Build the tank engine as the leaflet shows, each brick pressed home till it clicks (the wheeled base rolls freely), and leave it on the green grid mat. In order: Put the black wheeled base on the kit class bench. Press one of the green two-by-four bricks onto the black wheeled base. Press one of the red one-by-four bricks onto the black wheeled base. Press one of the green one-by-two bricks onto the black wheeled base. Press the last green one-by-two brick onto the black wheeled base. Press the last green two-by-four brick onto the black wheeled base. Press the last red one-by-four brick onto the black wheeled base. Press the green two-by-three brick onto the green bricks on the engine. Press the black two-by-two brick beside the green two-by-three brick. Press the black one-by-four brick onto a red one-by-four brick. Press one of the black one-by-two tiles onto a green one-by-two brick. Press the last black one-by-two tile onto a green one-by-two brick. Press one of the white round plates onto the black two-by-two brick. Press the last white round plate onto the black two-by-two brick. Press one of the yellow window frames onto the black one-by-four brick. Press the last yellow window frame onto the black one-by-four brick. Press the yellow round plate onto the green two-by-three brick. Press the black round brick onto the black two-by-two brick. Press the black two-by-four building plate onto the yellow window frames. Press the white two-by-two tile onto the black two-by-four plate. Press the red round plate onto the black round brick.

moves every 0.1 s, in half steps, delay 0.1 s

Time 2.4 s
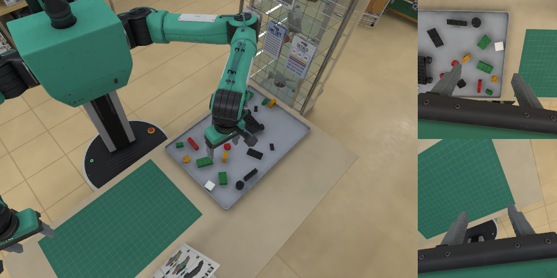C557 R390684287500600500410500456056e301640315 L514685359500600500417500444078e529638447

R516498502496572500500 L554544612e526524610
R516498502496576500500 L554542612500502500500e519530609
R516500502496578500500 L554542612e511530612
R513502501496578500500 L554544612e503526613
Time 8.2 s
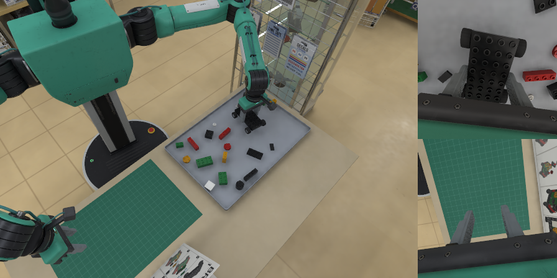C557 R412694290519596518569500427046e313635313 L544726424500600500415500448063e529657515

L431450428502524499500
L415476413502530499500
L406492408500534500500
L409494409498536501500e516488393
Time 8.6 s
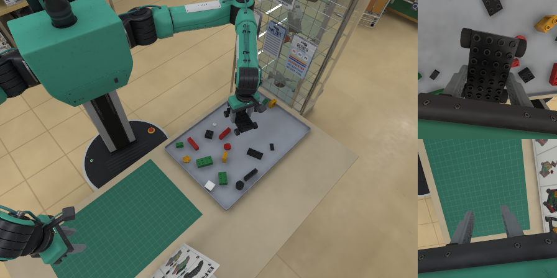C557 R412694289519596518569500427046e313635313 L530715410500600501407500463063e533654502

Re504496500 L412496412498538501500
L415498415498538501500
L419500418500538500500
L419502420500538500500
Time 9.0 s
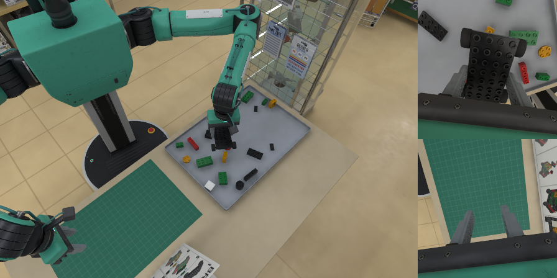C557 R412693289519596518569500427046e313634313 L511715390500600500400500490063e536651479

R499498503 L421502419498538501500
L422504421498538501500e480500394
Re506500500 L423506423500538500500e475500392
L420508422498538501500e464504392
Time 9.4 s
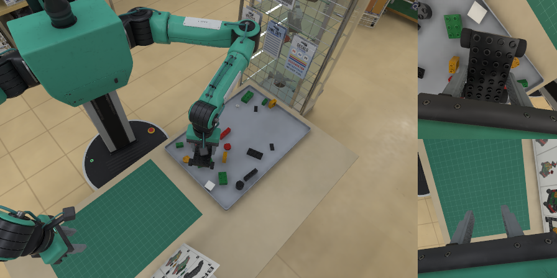C557 R412694290519596518569500427046e313634313 L494716372500600501402500520063e533652455

L419512418498538501500e459512396
L418512416498538501500e449508391
L415520415498538501500
L412524412498536501500
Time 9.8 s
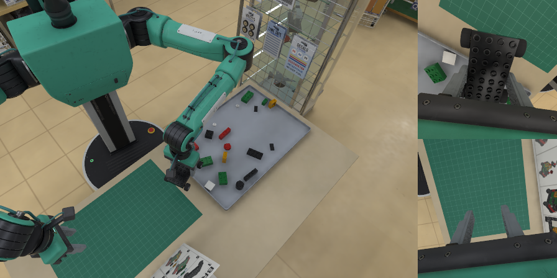C557 R412694289519596518569500427046e313634313 L477719353500600501412499548063e524653432

L415532415499532498500
L423540425497528499500e428528414
L444548445498522501500e441526437
L467552466498514501500
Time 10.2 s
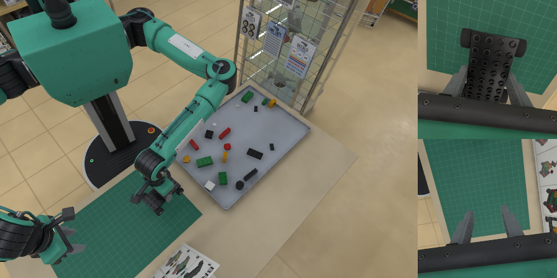C557 R411694289519596518569500427046e313634313 L458726334500600501427499568063e509658410

L486548486498506501500
L499536498
L503522503
L501512504
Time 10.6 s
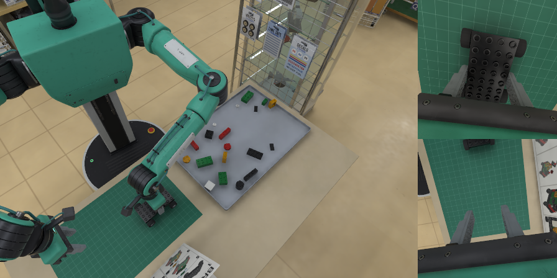C557 R412694289519596518569500427046e313634313 L454736329500600500432500573063e503664405

L499504503
hold
hold
hold
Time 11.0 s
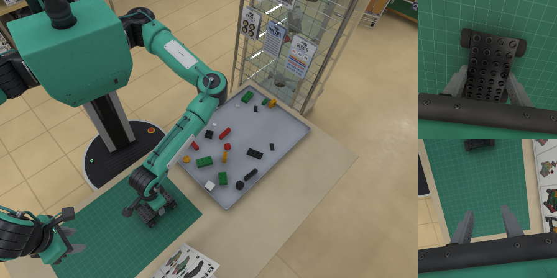C557 R411694289519596518569500427046e313634313 L454738329500600500431500573063e503665405

hold
hold
L501500502500500500515
hold
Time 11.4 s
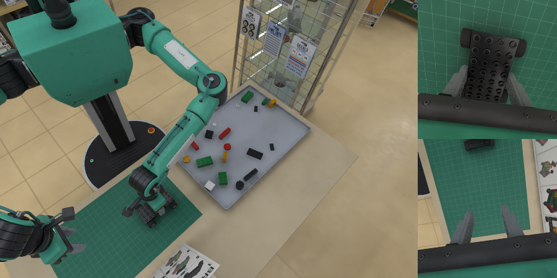C557 R411694289519596518569500427046e313634313 L454738329500600500431500573063e503665405

hold
hold
hold
hold
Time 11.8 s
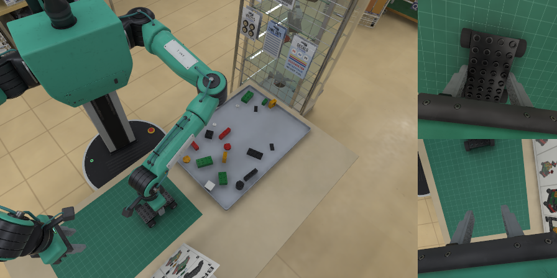C557 R411694290519596518569500427046e313634313 L454738329500600500432500573066e503665405

hold
hold
L500484504
L501462502
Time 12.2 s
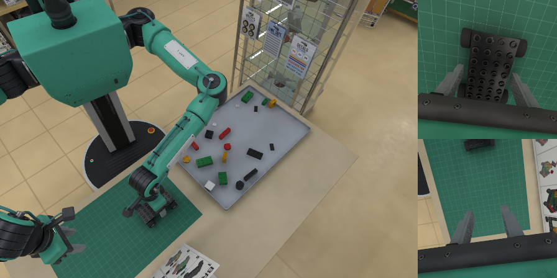C557 R411694289519596518569500427046e313634313 L454738329500600501431500573078e503665405

L518448519500504500500
L548444552500514500500
Re504502499 L574452581500522500500e570470576
L586470595500526500500e576474591
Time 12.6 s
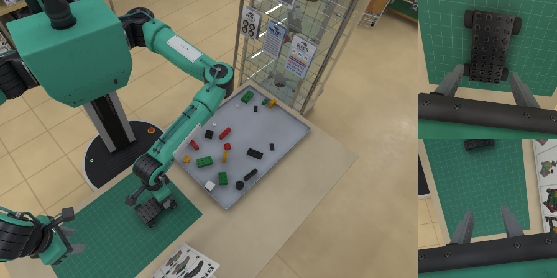C557 R411694289519596518569500427046e313634313 L460727336500600500437500578078e509660411

L592486597500528500468e572488601
L592496597500530500500e562496605
L592500597502530499500e555496607
L592506597502528499500
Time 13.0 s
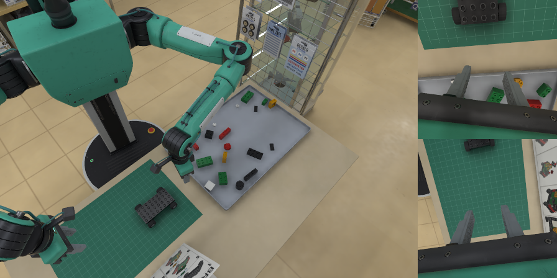C557 R411694290519596518569500427046e313634313 L480725357500600499455501589046e525656433

L582512588500522500500
L564518570501516502500
L542518546502510499500
L520516524502506499500
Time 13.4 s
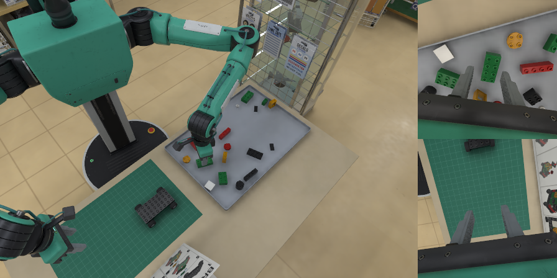C557 R412693290519596518569500427046e313634313 L496728374500600500469500595046e533657456

L506510510
hold
hold
hold
L498508501
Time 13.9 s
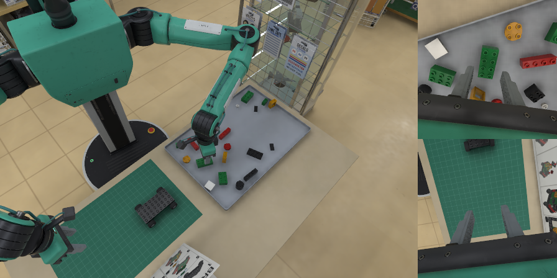C557 R412694290519596518569500427046e313634313 L498730376500600500471500596046e534658460

L496520501
L496536501e497510486
L498546501
L498536501
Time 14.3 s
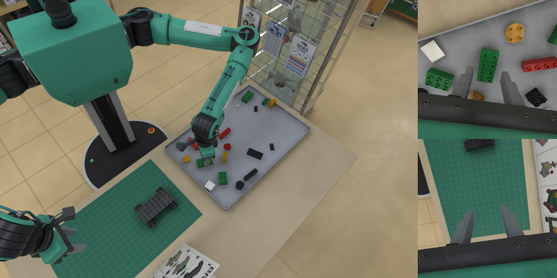C557 R412694290519596518569500427046e313635313 L497734376500600500471500596046e534659459

L498518501500498500460
L499506503499498498460
L501500502499500498469
hold
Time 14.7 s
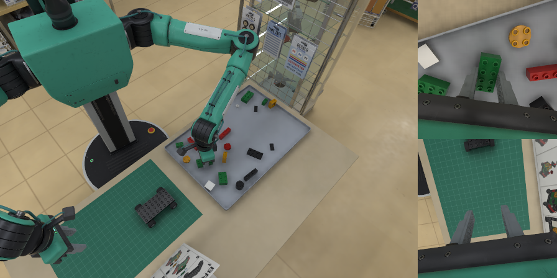C557 R412693290519596518569500427046e313635313 L497740376500600500470500595031e533662458

hold
L499494503
L499482503
L497446499
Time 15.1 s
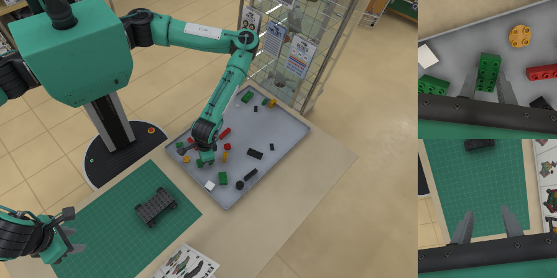C557 R412694290519596518569500427046e313635313 L497740376500600500470500596031e533662458

L490418491500498500500
L459428460501490502500
L426456426501482502500e473484403
L410478406500476500500e460490380
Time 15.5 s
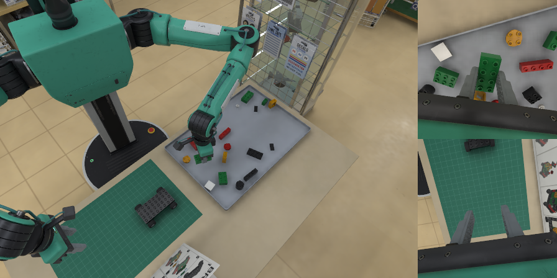C557 R412693290519596518569500427046e313635313 L493726372500600500467500594031e533657454

L407488405499474498500e449494380
L408496407498472501500e442506385
L408498407498472501500e434508391
L411504410498474501500e426510394
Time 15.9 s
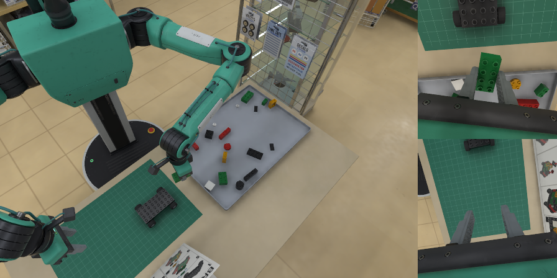C557 R411694289519596518569500427046e313634313 L474723351500600501449499586031e522655428

L418510416498476501500e425514407
L432512430498482501500
L447516448497488499500
L465520466497492499500
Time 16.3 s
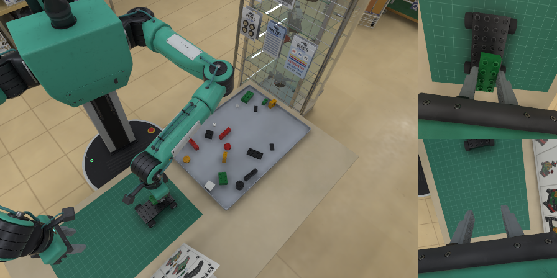C557 R411694289519596518569500427046e313634313 L456725332500600501435499576031e507657408

L481520479498494501500
L492516490
L497510499
hold
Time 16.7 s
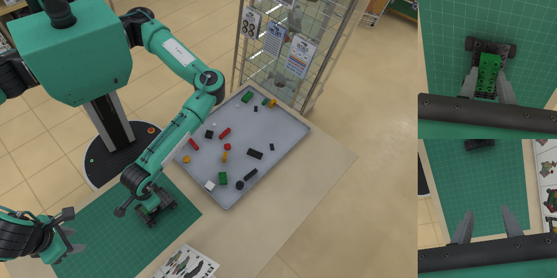C557 R411694289519596518569500427046e313634313 L451730326500600500432500573031e501660403

hold
L501498504
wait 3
L501498504
hold
L501498504
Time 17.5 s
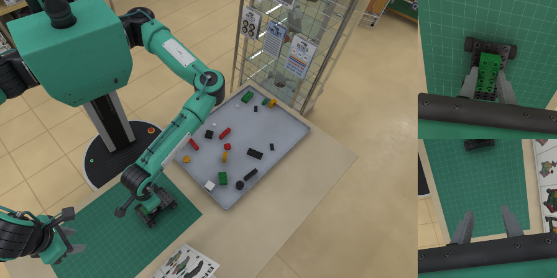C557 R411694289519596518569500427046e313634313 L451730326500600500432500573031e501661403

L501498504
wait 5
L501502502
L498508501
L498508501
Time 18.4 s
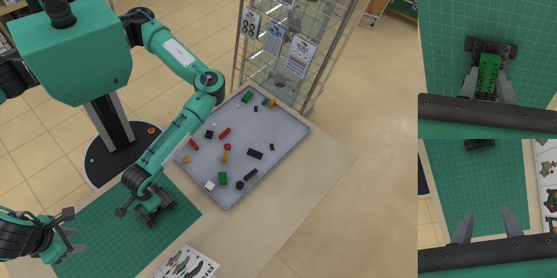C557 R411694289519596518569500427046e313634313 L451731326500600500432500573031e501661403

L499506503
L501508504
L501514504
L501520502
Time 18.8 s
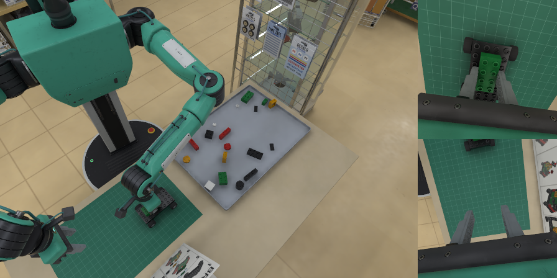C557 R411693290519596518569500427046e313634313 L451732326500600500432500573031e501662403

L501526502
hold
hold
L502510506
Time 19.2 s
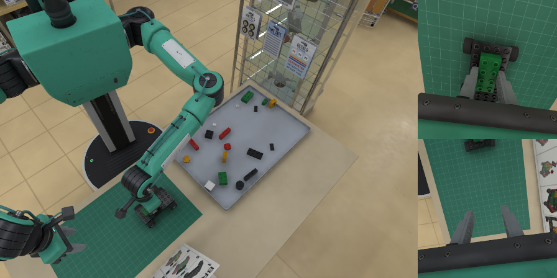C557 R411693290519596518569500427046e313634313 L450733326500600500432500573031e500663403

L502502506
L501500504
Le497494497
hold
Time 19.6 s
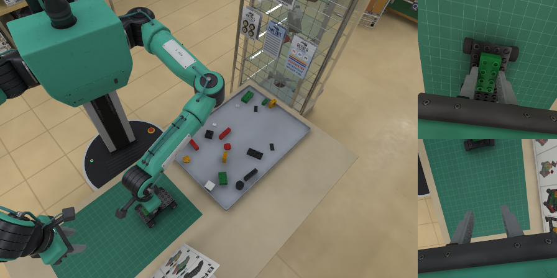C557 R411694289519596518569500427046e313634313 L451733326500600500432500573031e501663403

hold
L501500504502500499513
hold
L499500503500500500500
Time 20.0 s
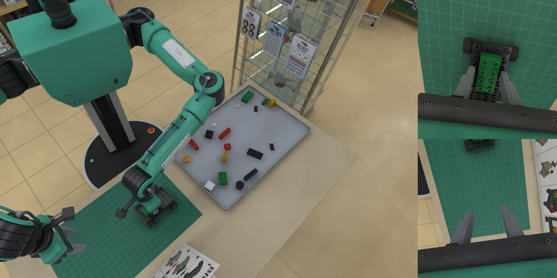C557 R411694289519596518569500427046e313634313 L451733326500600500432500573044e500662403

L499498503
L501492502
L501472504
L504454511
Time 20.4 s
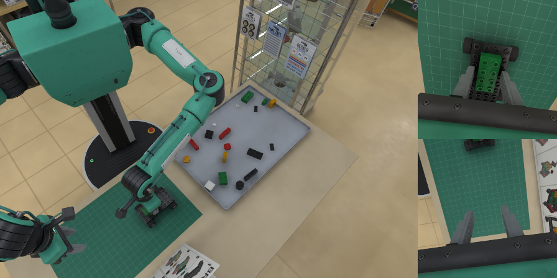C557 R411694289519596518569500427046e313634313 L451732326500600500432500573044e500662403

L524456551
L545468594500502500500
L558480617500504500500e582484588
L560490620500504500534e577488599
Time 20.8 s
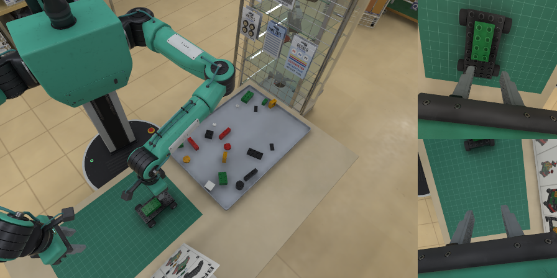C557 R411694289519596518569500427046e313634313 L457724339500600500433501574044e509657411

L558496621501504502500e570496603
Re506500500 L558500621503504501500e564498608
L561502622502506499500e555496614
L561506622e550504622
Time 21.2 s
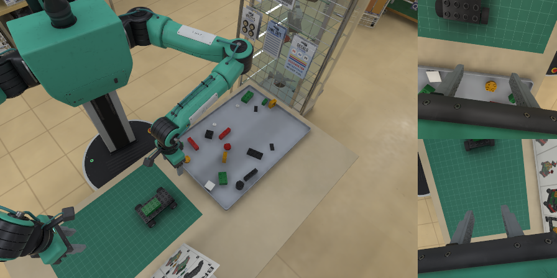C557 R411694289519596518569500427046e313634313 L470723366500600499435501576078e525655434

Re506504498 L559510623503504501500e542504625
L557516617503504501500e529504624
L546520596
L534522570502502499500
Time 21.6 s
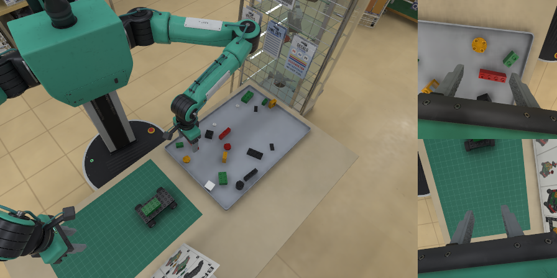C557 R412694290519596518569500427046e313634313 L482726391500600499437500578078e534655463

L519520542
L510514520
L501508508
hold
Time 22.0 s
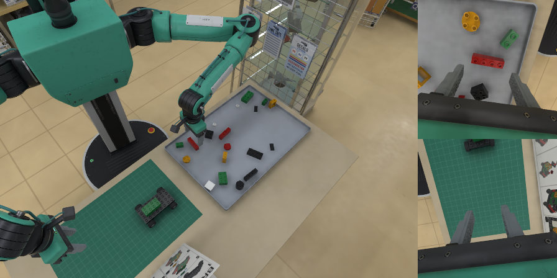C557 R412694290519596518569500427046e313634313 L486730399500600500438500578078e536657475

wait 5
L498498501
hold
hold
hold
L497508499
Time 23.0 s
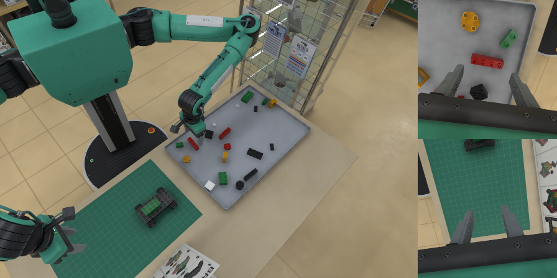C557 R412694290519596518569500427046e313634313 L486730399500600500438500578078e536657474

L494520496500502500500
L494536496500504500500
L497544497498504501500
L497536499
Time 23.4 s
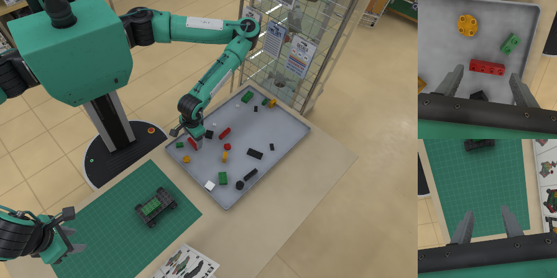C557 R412694290519596518569500427046e313634313 L485736398500600501439499580078e536660472

L498518501499500498460
L498506501499500498460
L498500501500500500460
L499500503500500500490
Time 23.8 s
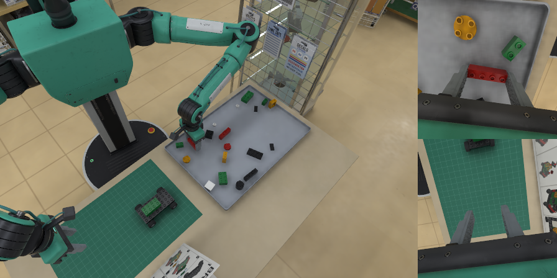C557 R412694290519596518569500427046e313634313 L485740397500600500440500580063e535662471

L501498502500500500490
L501486502500500500490
L497470497
Re506504498 L485444478e499472475
L474424454500498500500e495464444
